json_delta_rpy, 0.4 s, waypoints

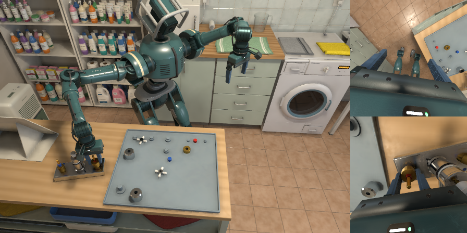R 272 -621 927, 0 0 -100, -54 -84 0, 38. L 494 86 1191, 0 0 -100, 0 -100 0, 110. Base. Camera 1053 -779 1837, -56 48 -68, 66 75 -2

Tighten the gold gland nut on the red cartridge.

{"right": {"position": {"x": -0.1, "y": -0.1, "z": 0.0}, "rotation": {"roll": 0.0, "pitch": 0.0, "yaw": -53.7}, "grip": 0.19}, "left": {"position": {"x": 0.0, "y": 0.1, "z": 0.0}}, "base": {"forward": 0.1, "left": 0.0, "turn_left": 0.0}}
